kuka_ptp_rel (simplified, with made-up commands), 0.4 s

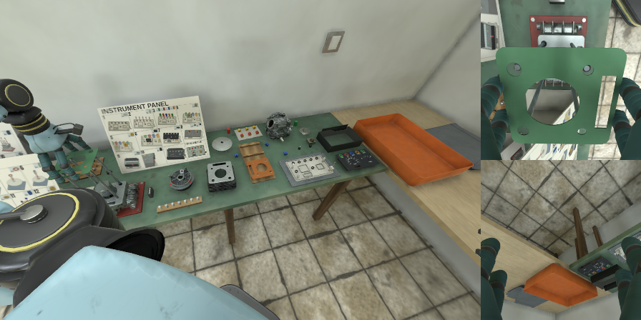R joints -14 92 32 128 91 -88 -51, 418 -340 1138, 34 0 -94, 0 100 0, 112, tips 19 -66 131, 19 66 131, -19 66 131, -19 -66 131. L joints 81 130 -85 96 95 -87 12, 154 660 1046, 0 0 -100, -69 -72 0, 105, tips 19 61 132, 19 -61 132, -19 -61 132, -19 61 132. Torso joints 763. Base. Head 31 49. Camera 118 41 1461, 56 34 -75, 52 -85 0

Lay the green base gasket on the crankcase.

L: PTP_REL {A1 0.18, A2 -0.16, A3 -2.15, A4 0.08, A5 -0.33, A6 1.99, A7 -0.20}
L: GRIP(90.7)
